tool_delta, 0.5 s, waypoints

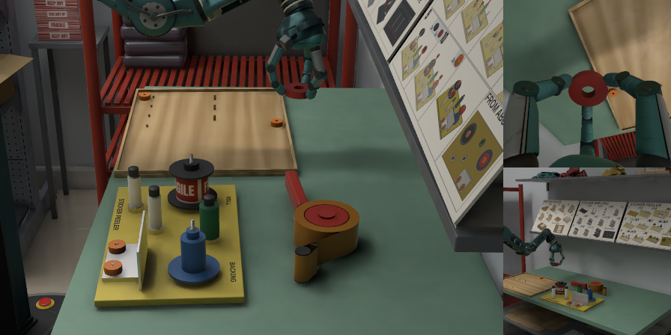R 101 545 1478, 0 100 0, -62 0 79, 52, tips 0 -33 152, 31 18 152, -30 17 152. Base. Camera 688, 0 44 90, 100 -1 0

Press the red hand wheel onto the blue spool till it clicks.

R635353484500500512485t500510497i487492496m513493496 B500500500
